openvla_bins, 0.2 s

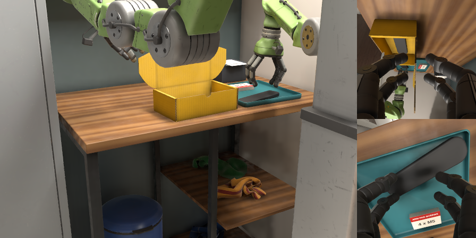R 289 -126 1385, -9 94 33, -97 -1 -23, 58, tips 19 -37 146, 18 37 146, -18 37 147, -18 -38 146. L -134 -196 1207, 56 61 55, -52 -26 82, 26, tips 19 21 146, 18 -21 146, -18 -21 146, -18 21 146. Base. Camera 1183, -1 -95 -32

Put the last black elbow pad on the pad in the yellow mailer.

126 129 126 132 89 113 118 128 128 128 128 128 128 128 128 128 128 128 128 128 128 128 128 128 128 54 128 128 128 128 128 128 128 128 128 128 128 128 128 128 128
